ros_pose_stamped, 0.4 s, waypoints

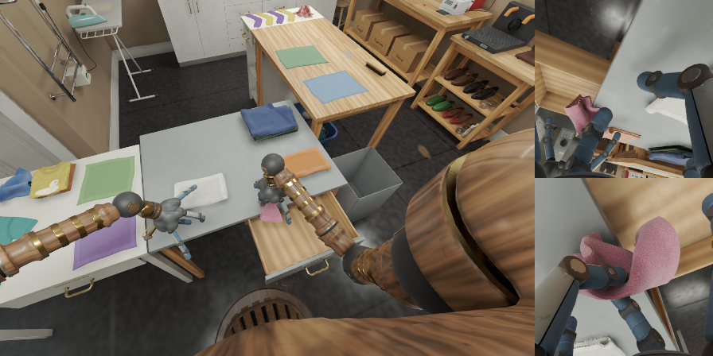R 530 -200 873, 0 0 -100, -33 94 0, 0, tips 0 -9 173, 116 0 177, -20 5 171, -116 0 177. L 549 139 899, 0 -50 -87, 34 81 -47, 50, tips 0 35 179, 143 0 160, 0 -35 179, -146 0 157. Base. Head -20 56. Camera 103 -23 1765, 52 -19 -83, -34 -94 0
right_pose: {position: {x: 0.5304, y: -0.2001, z: 0.8732}, orientation: {x: 0.167, y: -0.986, z: 0.000, w: 0.001}}
right_gripper: {position: 0.0000}
right_thumb: {thumb_x: 0.0000, thumb_y: -0.0090, thumb_z: 0.1729}
right_index: {index_x: 0.1159, index_y: 0.0001, index_z: 0.1769}
right_middle: {middle_x: -0.0201, middle_y: 0.0048, middle_z: 0.1713}
right_ring: {ring_x: -0.1158, ring_y: 0.0000, ring_z: 0.1768}
left_pose: {position: {x: 0.5490, y: 0.1386, z: 0.8990}, orientation: {x: 0.169, y: 0.951, z: -0.254, w: 0.046}}
left_gripper: {position: 0.0501}
left_thumb: {thumb_x: 0.0000, thumb_y: 0.0349, thumb_z: 0.1789}
left_index: {index_x: 0.1430, index_y: -0.0003, index_z: 0.1602}
left_middle: {middle_x: 0.0000, middle_y: -0.0348, middle_z: 0.1789}
left_ring: {ring_x: -0.1461, ring_y: 0.0000, ring_z: 0.1574}
base: {forward: 0.0000, left: 0.0000, turn_left: 0.000}
head: {pan: -0.348, tilt: 0.977}

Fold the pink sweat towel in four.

right_pose: {position: {x: 0.5354, y: -0.2003, z: 0.8592}, orientation: {x: 0.131, y: -0.991, z: 0.002, w: -0.001}}
right_thumb: {thumb_x: 0.0000, thumb_y: 0.0098, thumb_z: 0.1583}
right_middle: {middle_x: 0.0001, middle_y: -0.0263, middle_z: 0.1448}
right_ring: {ring_x: -0.1159, ring_y: 0.0000, ring_z: 0.1767}
left_pose: {position: {x: 0.5490, y: 0.1388, z: 0.8989}, orientation: {x: 0.169, y: 0.951, z: -0.254, w: 0.046}}
left_thumb: {thumb_x: 0.0000, thumb_y: 0.0353, thumb_z: 0.1793}
left_index: {index_x: 0.1471, index_y: -0.0003, index_z: 0.1563}
left_middle: {middle_x: -0.0004, middle_y: -0.0348, middle_z: 0.1792}
left_ring: {ring_x: -0.1462, ring_y: 0.0000, ring_z: 0.1573}
base: {forward: 0.0001, left: 0.0000, turn_left: 0.000}
head: {pan: -0.346, tilt: 0.977}
